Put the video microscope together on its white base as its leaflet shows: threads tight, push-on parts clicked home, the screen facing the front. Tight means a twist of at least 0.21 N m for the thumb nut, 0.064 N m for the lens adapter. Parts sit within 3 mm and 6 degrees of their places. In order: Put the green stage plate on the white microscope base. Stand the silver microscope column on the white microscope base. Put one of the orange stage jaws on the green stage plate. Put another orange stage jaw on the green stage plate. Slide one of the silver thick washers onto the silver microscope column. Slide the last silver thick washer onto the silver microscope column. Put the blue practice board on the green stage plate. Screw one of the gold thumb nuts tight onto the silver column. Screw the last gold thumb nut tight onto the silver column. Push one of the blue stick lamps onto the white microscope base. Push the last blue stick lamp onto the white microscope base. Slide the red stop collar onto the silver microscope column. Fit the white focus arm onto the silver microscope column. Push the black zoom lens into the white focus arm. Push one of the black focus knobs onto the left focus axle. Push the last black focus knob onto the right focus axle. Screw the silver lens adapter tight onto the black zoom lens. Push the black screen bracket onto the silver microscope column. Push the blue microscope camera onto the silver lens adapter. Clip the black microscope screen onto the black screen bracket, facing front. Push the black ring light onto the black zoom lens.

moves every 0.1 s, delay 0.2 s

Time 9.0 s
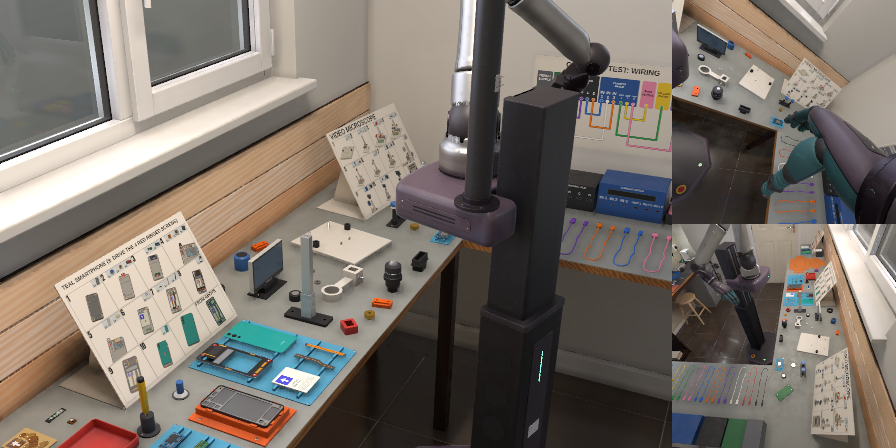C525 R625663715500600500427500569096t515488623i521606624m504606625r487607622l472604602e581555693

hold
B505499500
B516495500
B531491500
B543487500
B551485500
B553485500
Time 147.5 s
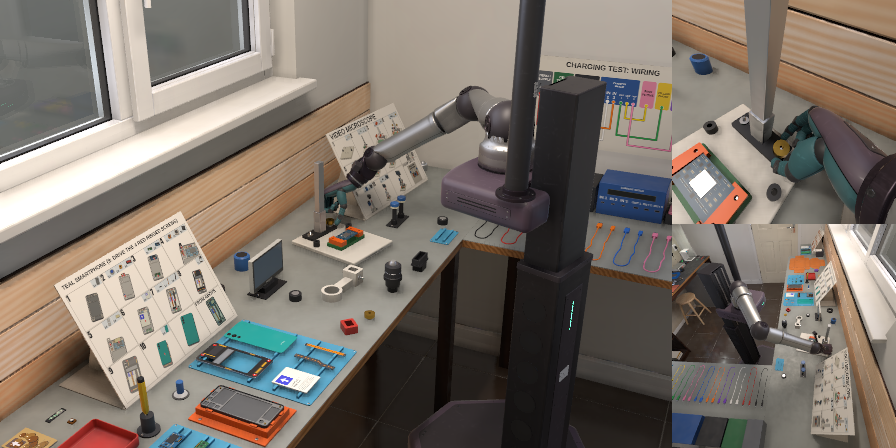C525 R496759806486590459405499532018t515524624i515570625m507544575r490540566l479539560e601665797

Rt500499500i500495500
Ri500495500
Rt501506499i501494499m500500499r500500499
Rt502519495i503484494m500500497r500500497l500500498
Rt503524493i504478491l501500497
Rm500500497r500500497
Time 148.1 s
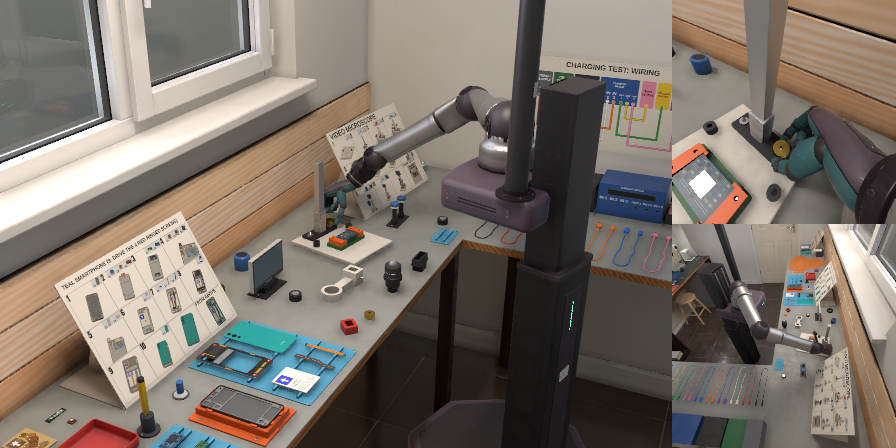C525 R496759806486590460405499532013t515526624i515564626m507544574r490540566l479539560e601665797

R500498499500504500500t502515496i502486495m500500497r500500497l501501497
R501498499500508500500m500500497
R501498499500511500500m500500497r500500497l500500498
R502499499500513501500m500500497r499500497l500500498
R501499499500513501500
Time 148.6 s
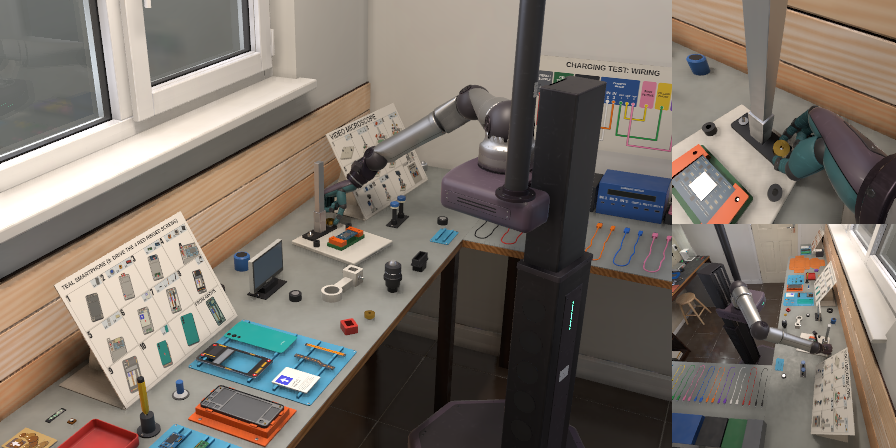C525 R496759806484590460407500537012t513527624i516564625m507544569r491540561l479540555e601662797

R501499500500513500500t505516496i502484495m500500497r500501497l500501498
R501499500500512500500t505520494i502481493m500500497r500501498
R501499500501511500500t506523493i503478492l500501498
R502499500501511500500t507526491i504475490m500501498r500501499
R502498500501510500500t506528490i504473489l500501499
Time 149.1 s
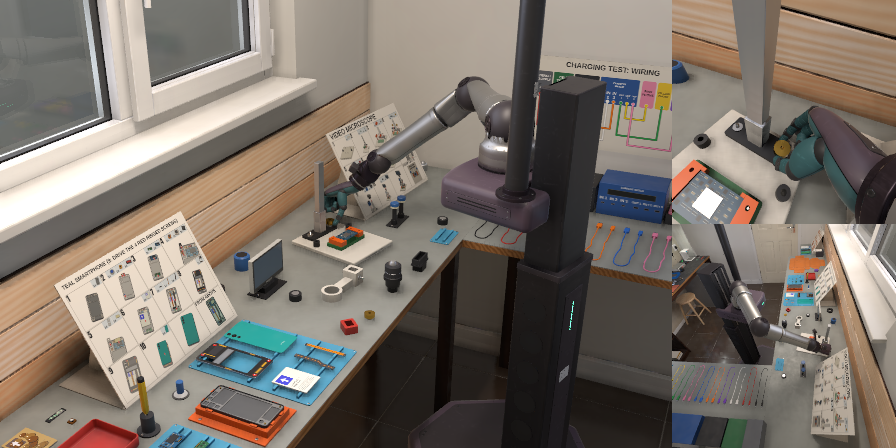C525 R496759806477590463415499553011t513528624i516563625m507544564r490541557l479541552e599656798

R502498499500510500500t505527490i501475489r500501499
R501498499500510500500t505528490i499473488r499501499
R501498500500511500500t506520494i499480492r499501499
R503499501500511500500t507521494
R503499501500511500500t507524491i503477490
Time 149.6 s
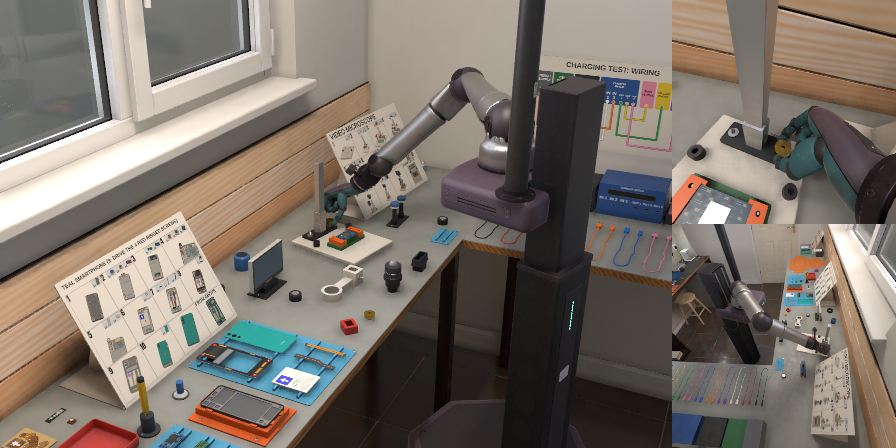C525 R496759805472590467424499565010t513529624i516562625m507545563r490542556l478542551e593649797

R504499501501510500500t508527490i504474489r500501500
R504499502501509500500t508530488i506471487
R504499502500507500500
R504499502500505500500i506472487e490492497
R504499502500504500500e490493497
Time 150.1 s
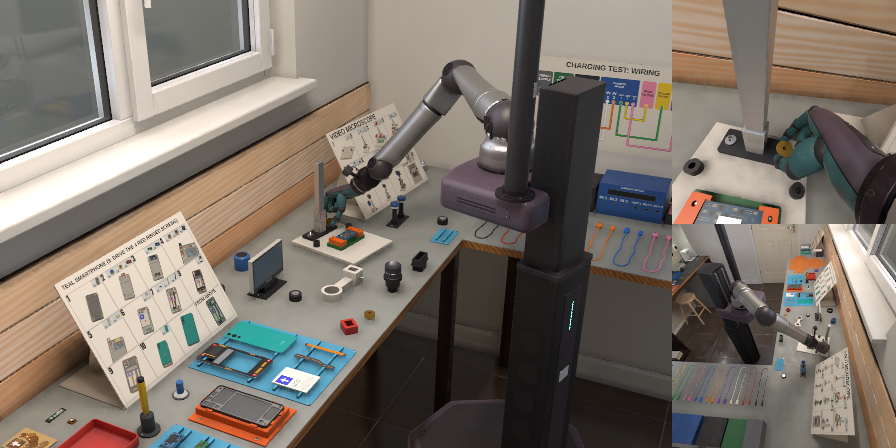C525 R496759805467590472433499574009t514529624i515562625m507545563r490543556l478542551e588645796

R504499502501504500500e492492497
R504499502501505499500e492493497
R504499502500505499500e492494497
R501499500500499500500e500501500
hold
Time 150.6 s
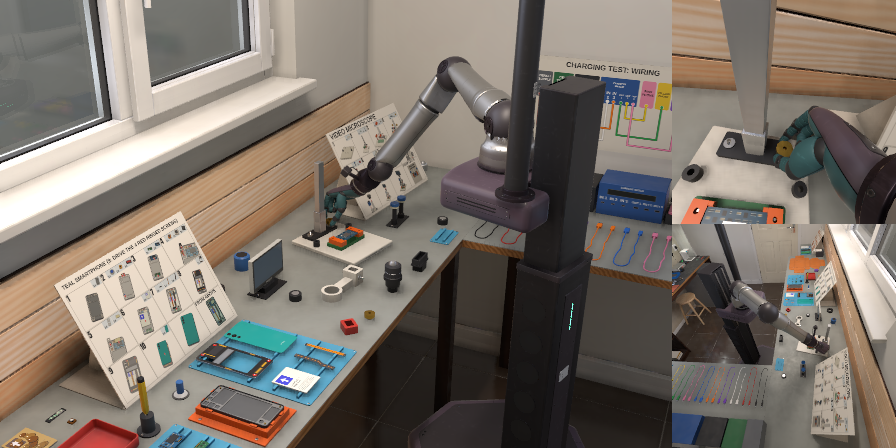C525 R496759805466590474437499578009t514530624i515562625m507545563r490543556l478542551e585642794

hold
hold
hold
Rt506521493i504480492
Rt502506498i501494498
Rt500499500i500501500
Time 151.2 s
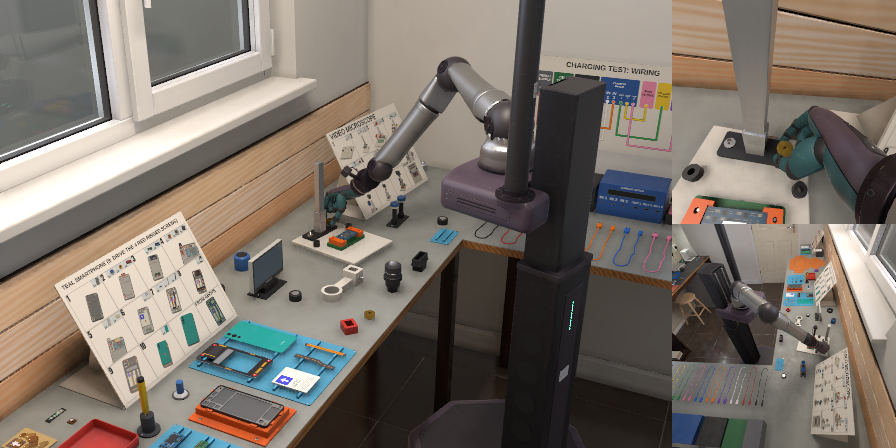C525 R495759805466590473436499577009t514530624i516562625m507545563r490543556l478542551e586643795

Rt500497500i499503500
Rt500496500i499505500m500500501
Rt501495500i499506500m500499505r500500503l500499501
Ri500505500m500498507r500498506l501498505
Rt501498501m500499507r500496505l500499504
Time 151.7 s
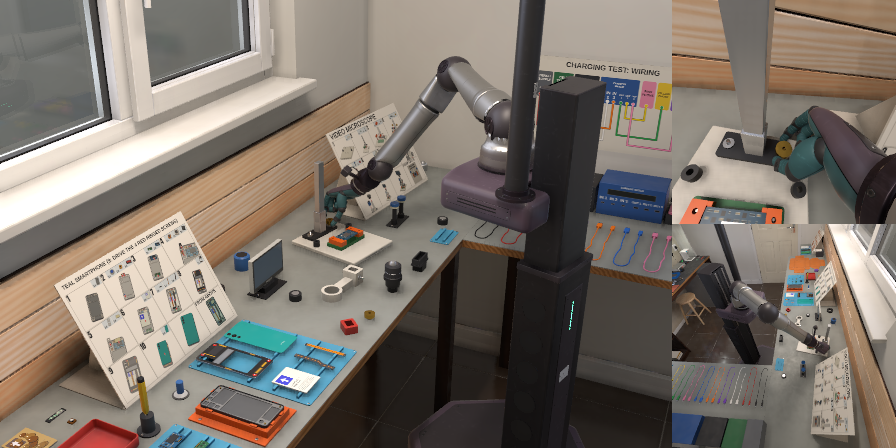C525 R496758805466590473436499577017t514524624i515568625m507544565r490543557l478541551e586643795

Rm499500506r500498505l501498504
Rr500499504l501498503
Rr500501503l501499503
R504499502500499500500m500500501r500500502
R505499504500497500500m500500501
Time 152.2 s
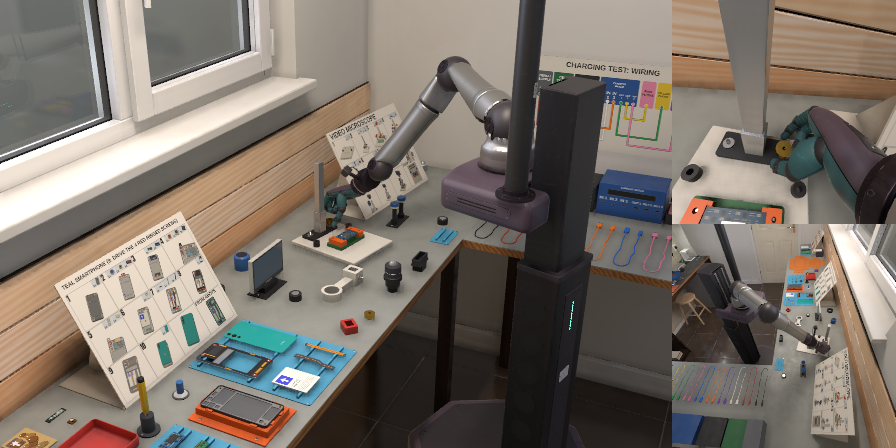C525 R496758805466590473436499577020t515522625i515572625m506543573r490540565l479538558e585643795

R505499504500495500500r500500501l500501501
R502500502500493501500
R501499501500492501500
R500499500500491500500
R500499500500492500500
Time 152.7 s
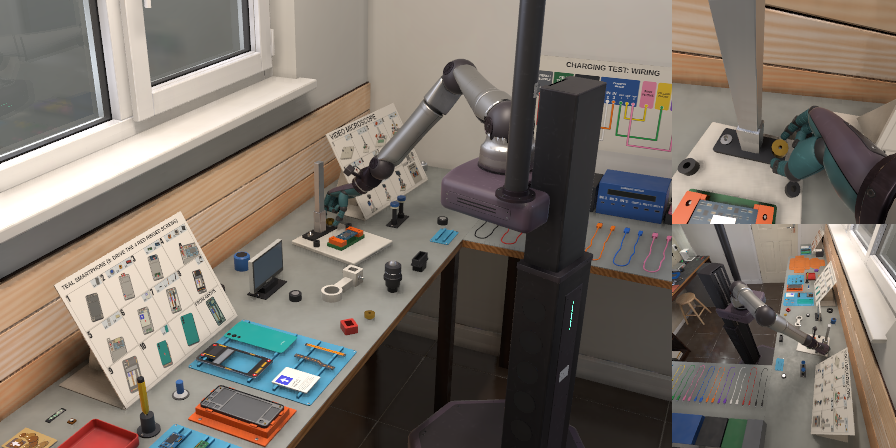C525 R497759806468590471431499572020t515522625i515572625m506543574r490540566l479539559e591646796

R500499500500492500500
R501499500500493500500
R501499500500495500500
R500499500500497500500
hold
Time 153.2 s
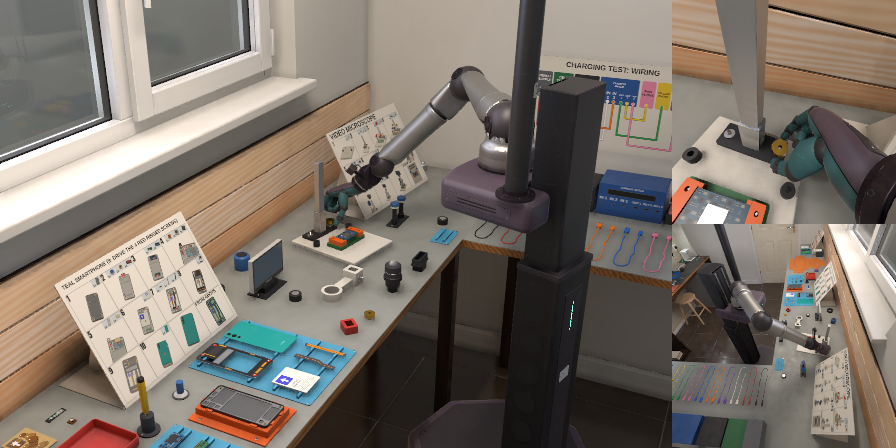C525 R497758807471590467423499564020t515522625i515572625m506543574r490540566l479539559e596651797

hold
hold
R501499499
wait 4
R500500499
R500500498
hold
R500499498
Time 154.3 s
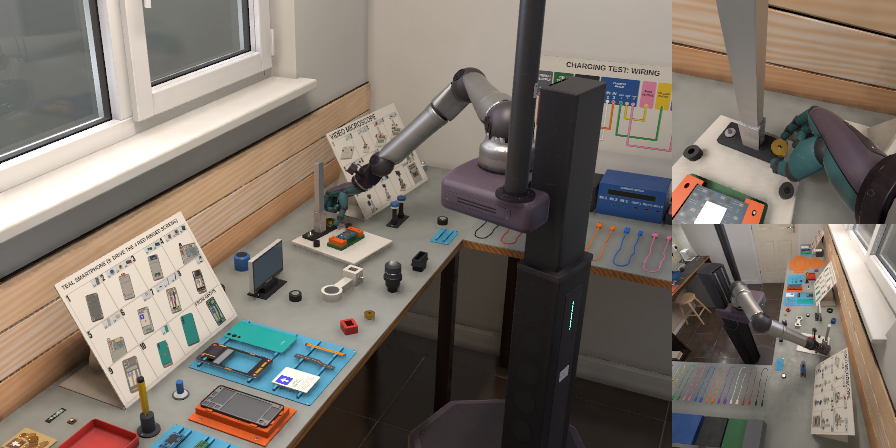C525 R497758807472590467423499563020t515522625i515572625m506543574r490540566l479539559e597651797

R500499499
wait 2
Rt500506500i500496500
hold
Rt500506500i500495500
Rt500500499i500495500
